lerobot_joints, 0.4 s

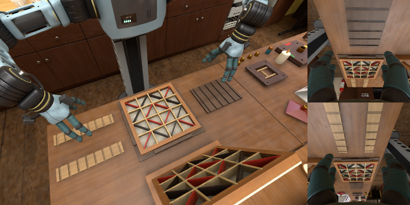R joints 88 79 -86 100 -74 87 21, 445 -354 172, 0 29 -96, -100 1 0, 112, tips 19 -66 131, 19 66 131, -19 66 131, -19 -66 131. L joints 105 67 -105 109 -71 76 39, 448 231 172, 0 -30 -95, 100 0 0, 112, tips 19 66 131, 19 -66 131, -19 -66 131, -19 66 131. Torso joints 679. Base. Camera 767 -214 622, -51 22 -83, 42 91 -1
{"right_j1.pos": 88.4, "right_j2.pos": 79.2, "right_j3.pos": -85.5, "right_j4.pos": 100.0, "right_j5.pos": -73.8, "right_j6.pos": 86.8, "right_j7.pos": 21.1, "right_grip.pos": 100, "right_thumb_x.pos": 18.6, "right_thumb_y.pos": -66.1, "right_thumb_z.pos": 131.1, "right_index_x.pos": 18.6, "right_index_y.pos": 66.1, "right_index_z.pos": 131.2, "right_middle_x.pos": -18.6, "right_middle_y.pos": 66.0, "right_middle_z.pos": 131.2, "right_ring_x.pos": -18.6, "right_ring_y.pos": -65.9, "right_ring_z.pos": 131.3, "left_j1.pos": 105.1, "left_j2.pos": 67.0, "left_j3.pos": -104.8, "left_j4.pos": 109.4, "left_j5.pos": -71.5, "left_j6.pos": 75.9, "left_j7.pos": 39.3, "left_grip.pos": 100, "left_thumb_x.pos": 18.7, "left_thumb_y.pos": 66.1, "left_thumb_z.pos": 131.1, "left_index_x.pos": 18.6, "left_index_y.pos": -66.1, "left_index_z.pos": 130.9, "left_middle_x.pos": -18.6, "left_middle_y.pos": -66.2, "left_middle_z.pos": 131.0, "left_ring_x.pos": -18.6, "left_ring_y.pos": 66.3, "left_ring_z.pos": 131.0, "t1.pos": 679.3, "forward.pos": 0.0, "left.pos": 0.0, "turn_left.pos": 0.0}

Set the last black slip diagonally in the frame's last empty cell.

{"done": true}
